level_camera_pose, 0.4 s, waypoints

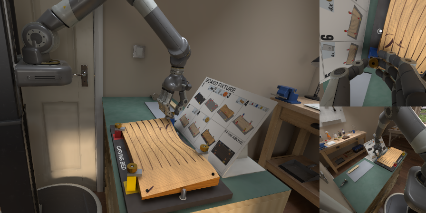R 86 298 845, 0 100 0, -88 0 -47, 28, tips 0 -25 176, 30 22 177, 0 26 179, -30 20 177. Base. Camera 407, 3 32 95, 100 -9 0
R522574461500600500412500453028t500500500i500500500m500500500r500500500 B500500500

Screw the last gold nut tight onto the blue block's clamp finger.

R522574461500600500412500453033t500496500i500505500m500501499r500506501
